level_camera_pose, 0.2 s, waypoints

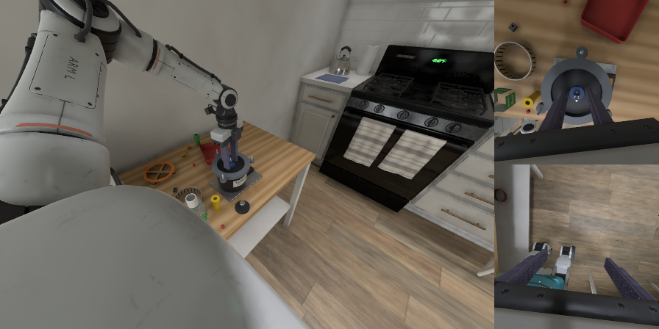R 315 207 -55, 0 100 0, 71 0 -71, 128. L -66 436 499, 0 100 0, 50 0 87, 42. Base. Head 45 42. Camera 562, 0 67 74, 100 0 0
R579552236500600500571500429128 L484609375500600500550500587042 B500500500 E500500

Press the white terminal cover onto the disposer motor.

L484600375
